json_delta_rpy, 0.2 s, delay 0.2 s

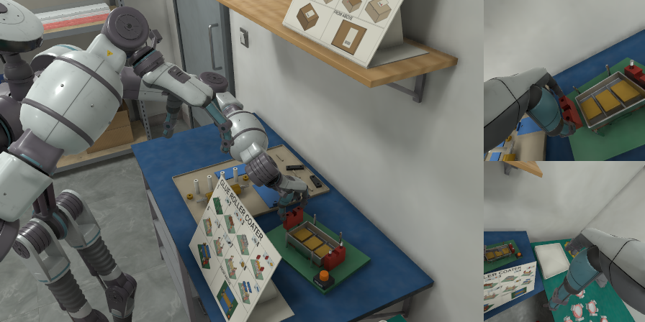R 637 -106 645, 0 0 -100, 100 0 0, 119, tips 21 -14 152, 30 130 154, 6 130 155. L 728 316 119, -2 3 -100, -51 -86 -1, 47, tips 22 -12 153, 22 -102 155, 9 -56 78. Base. Camera 1058 -808 1118, -34 76 -56, 92 38 -6

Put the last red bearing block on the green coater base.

{"left": {"position": {"x": 0.8, "y": -0.5, "z": -12.6}, "grip": 0.27}}
